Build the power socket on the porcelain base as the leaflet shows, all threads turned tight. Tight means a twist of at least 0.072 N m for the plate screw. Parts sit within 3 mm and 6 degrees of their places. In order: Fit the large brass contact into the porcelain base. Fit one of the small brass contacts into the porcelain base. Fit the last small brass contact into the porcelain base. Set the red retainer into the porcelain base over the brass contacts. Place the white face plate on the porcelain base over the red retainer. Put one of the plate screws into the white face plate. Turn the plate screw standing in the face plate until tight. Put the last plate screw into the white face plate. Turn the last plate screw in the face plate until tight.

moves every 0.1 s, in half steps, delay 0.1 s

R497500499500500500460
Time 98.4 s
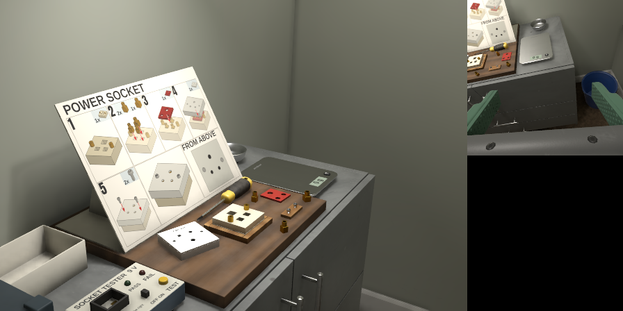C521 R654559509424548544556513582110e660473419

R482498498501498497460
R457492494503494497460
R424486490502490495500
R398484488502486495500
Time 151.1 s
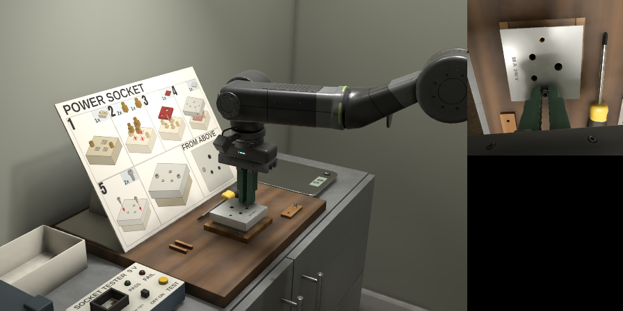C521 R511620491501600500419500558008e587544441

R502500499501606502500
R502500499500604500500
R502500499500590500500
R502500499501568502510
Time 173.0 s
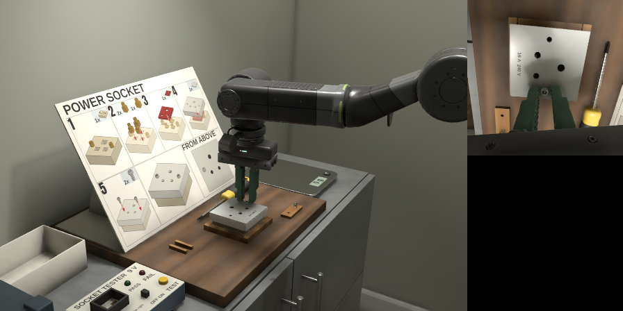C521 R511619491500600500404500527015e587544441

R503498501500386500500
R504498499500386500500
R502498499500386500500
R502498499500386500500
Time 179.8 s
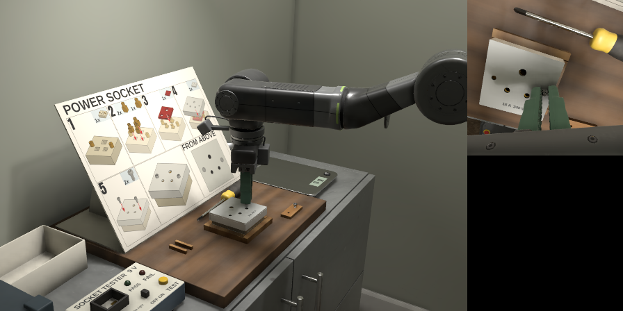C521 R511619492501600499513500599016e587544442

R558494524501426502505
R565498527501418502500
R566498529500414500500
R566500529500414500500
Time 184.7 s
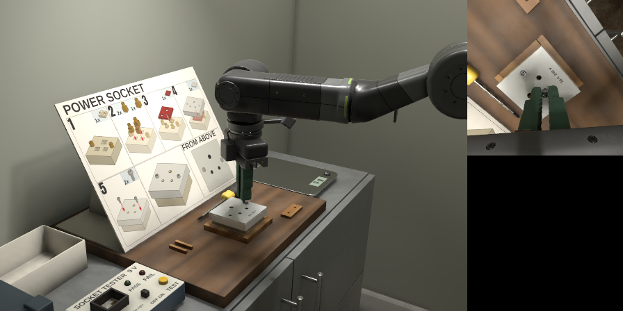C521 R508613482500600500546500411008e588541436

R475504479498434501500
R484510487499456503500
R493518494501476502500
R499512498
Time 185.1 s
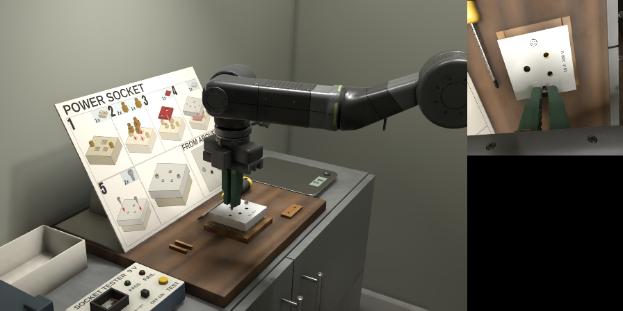C521 R503615478500600500579500439008e584544435

R502504499500498500500
hold
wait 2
R502500499
R500502500
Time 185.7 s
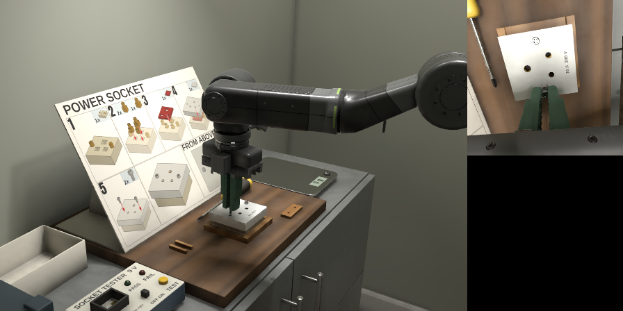C521 R503617478500600500581500441007e584544435

R500504500
R502504499
R504506501
R503508501
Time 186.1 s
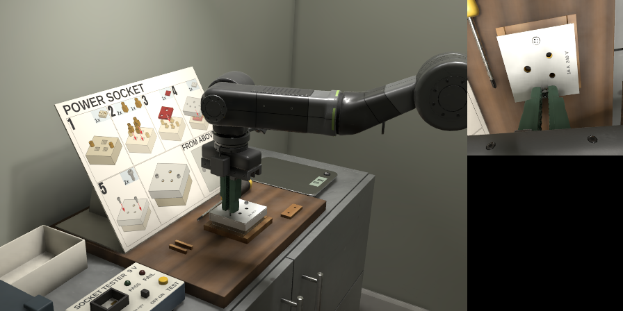C521 R502618478500600500581500441007e583545435

R502508499
R502508499
hold
hold
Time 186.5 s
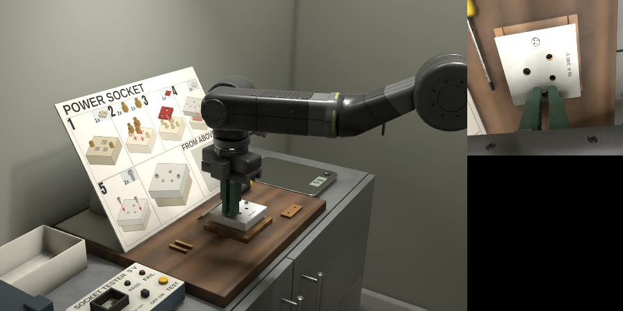C521 R502620478500600500581500441007e583545435

R502500499500526500500
R502500499500556500500
R502500499500582500500
R502500499500600500500
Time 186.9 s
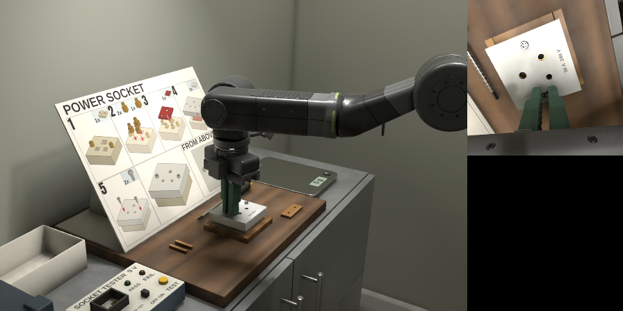C521 R502620478500600500561500421007e583545435

R502500499500606500500
R502500499500608500500
R503500501501608502500
R503500501501608502500
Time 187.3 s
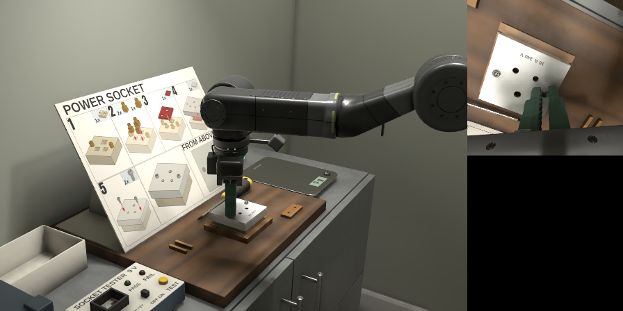C521 R502620478500600500485500401007e583545435

R503500501500608500500
R503500501500608500500
R503500501500608500500
R503500501500608500500
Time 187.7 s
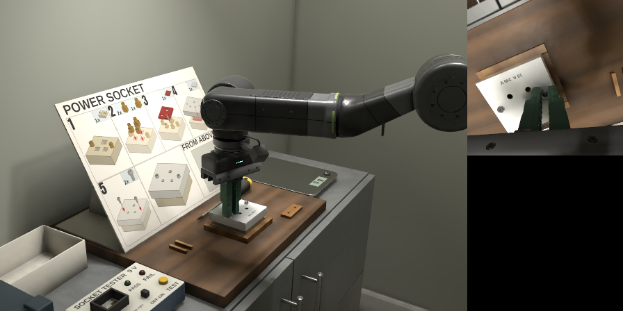C521 R502620478500600500417500444007e583545435

R503500501500608500500
R503500501500608500500
R503500501500608500500
R503500501500608500500
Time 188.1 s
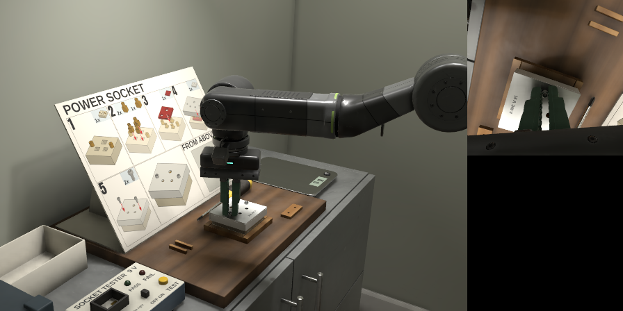C521 R502620478500600500402500522007e583545435

R503500501502608499500
R504500501502608499500
R504500501501608502500
R504502501500604500500
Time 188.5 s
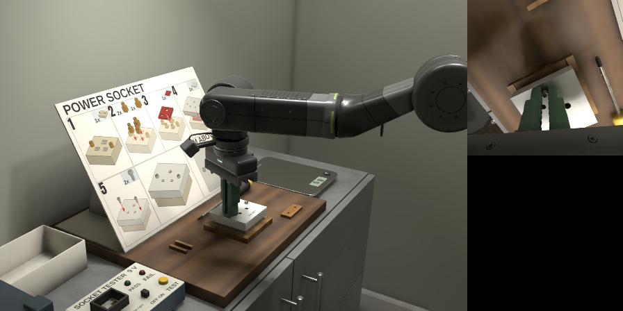C521 R502620478500600500450500587007e583545435

R504502501500588500500
R504500501500568500510
R504500501500538500508
hold
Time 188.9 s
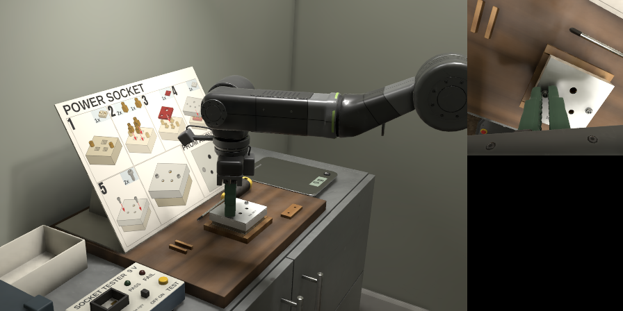C521 R502620478500600500508500600007e583545435

hold
R502498499500496500500
R502498499500472500500
R502498499500440500500
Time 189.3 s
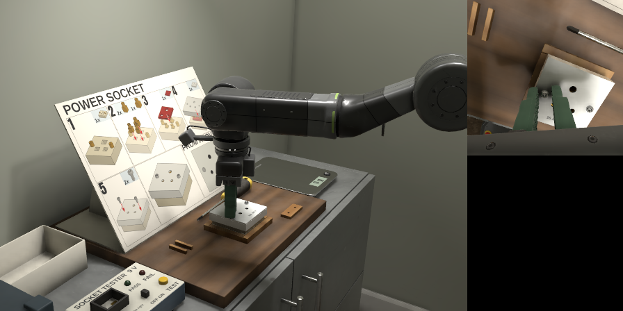C521 R502620478500600500506500600015e583545435

R502498499500412500500
R502498499500394500500
R502496499500386500500
R504496499500384500500
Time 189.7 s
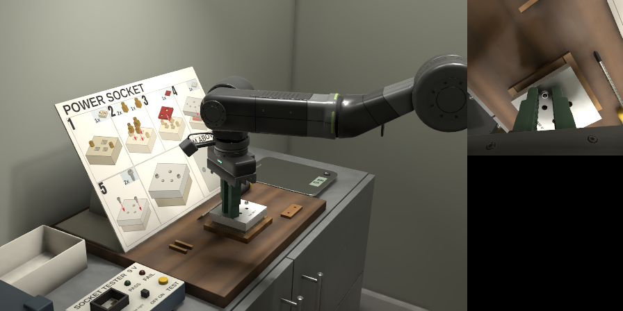C521 R502620478500600500440500580015e583545435

R504498499500384500500
R502498499500384500500
R503498501500382500500
R503498501500382500500
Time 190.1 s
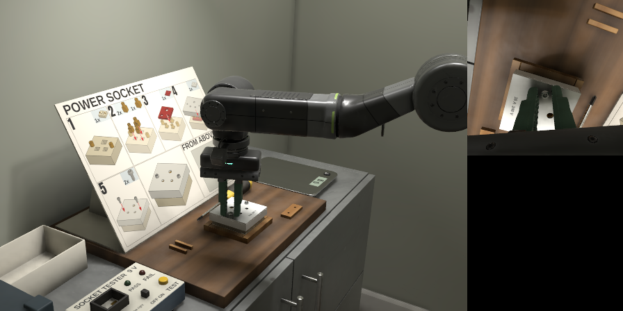C521 R502620478500600500400500504015e583545435

R502496499500384500500
R502498499500384500500
R502498499500384500500
R503498501500384500500
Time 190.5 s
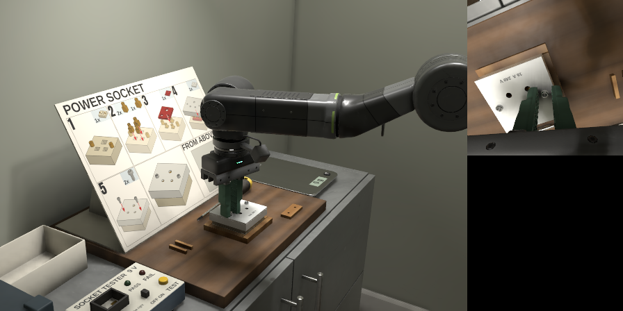C521 R502620478500600500434500425015e583545435

R504498499500384500500
R504498499500384500500
R502498499500382500500
R503498501500382500500
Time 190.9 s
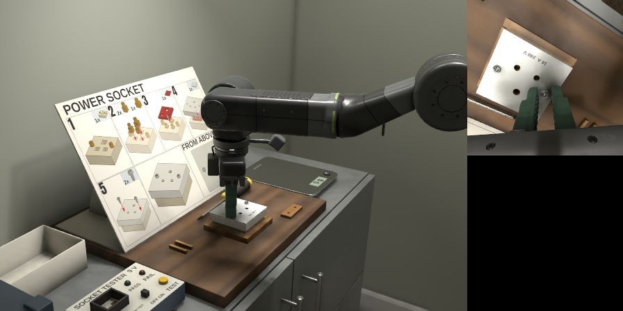C521 R502620478500600500516500401015e583545435

R503498501500384500500
R502498499500384500500
R502498499500384500500
R502498499500384500500
